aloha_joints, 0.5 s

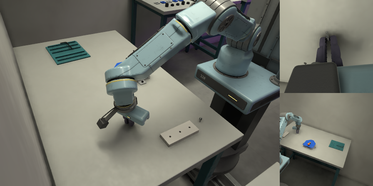R joints -17 61 -20 68 -7 77 131, 668 66 14, -19 -8 -98, -41 91 0, 8. Torso joints 531. Base. Camera 924 502 543, -44 -65 -62, -85 52 6
[-0.301, 1.060, -0.356, 1.187, -0.114, 1.349, 2.286, 0.11, 0.531, 0.000, 0.000, 0.000]

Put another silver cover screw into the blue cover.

[-0.187, 0.865, -0.277, 1.471, 0.060, 0.971, 2.002, 0.01, 0.529, 0.000, 0.000, 0.000]
